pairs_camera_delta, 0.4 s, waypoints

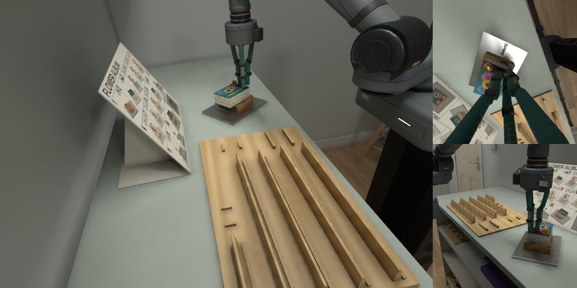R 96 -218 923, 10 82 57, 92 -30 26, 14. Camera 461, -9 -81 -58

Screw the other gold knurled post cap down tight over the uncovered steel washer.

position x=+0 y=+0 z=+1 rotation rx=+1.0 ry=+1.9 rz=+2.1 grip=-14
